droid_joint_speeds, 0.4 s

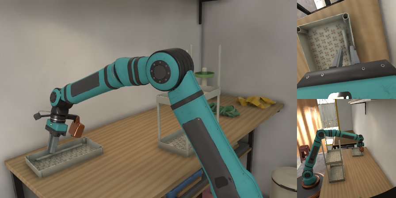R joints 1 24 86 22 65 96, 900 67 37, 9 34 -94, 96 -27 0, 23. Base. Camera -16 685 518, 53 -81 -26, -84 -54 -4

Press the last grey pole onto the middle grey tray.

[0.00, 0.01, 0.01, 0.00, -0.02, -0.01, 0.81, 0.000, 0.000, 0.000]
